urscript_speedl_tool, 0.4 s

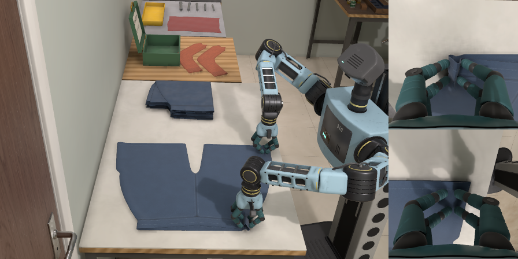R 321 1100 1482, 0 100 0, 100 0 1, 10, tips 19 -17 126, 19 9 125, -19 9 125, -19 -10 125. L 209 1099 1076, 0 100 0, -100 0 -1, 18, tips 19 21 128, 19 -14 126, -19 -14 126, -19 14 127. Base. Camera 1914, 2 56 83, 100 -3 0

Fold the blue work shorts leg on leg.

speedl(in_tool([0.002, -0.010, 0.000, 0.00, 0.00, 0.00]), a=5) # right
rq_move(227) # right
set_thumb([0.000, -0.037, 0.023]) # right
set_index([0.000, 0.065, 0.042]) # right
set_middle([0.000, 0.064, 0.042]) # right
set_ring([0.000, -0.063, 0.043]) # right
speedl(in_tool([-0.001, 0.009, 0.001, 0.00, 0.00, 0.00]), a=5) # left
rq_move(216) # left
set_thumb([0.000, 0.031, 0.018]) # left
set_index([0.000, -0.058, 0.032]) # left
set_middle([0.000, -0.058, 0.032]) # left
set_ring([0.000, 0.056, 0.033]) # left
set_base([0.000, 0.000, 0.000])
